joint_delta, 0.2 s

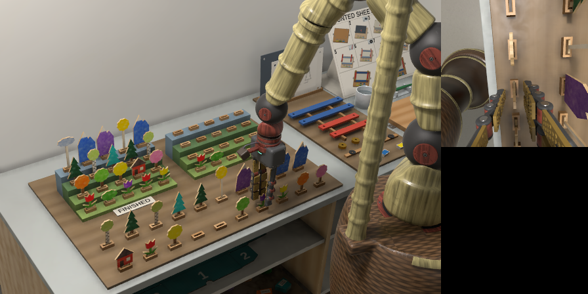R joints -46 9 37 115 0 19 116, 311 287 59, 0 0 -100, 95 32 0, 30. Torso joints 257. Base. Camera -1031 849 1155, 80 -26 -55, -28 -96 4

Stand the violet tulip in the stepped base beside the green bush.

R501502503500500494499500 B500500500
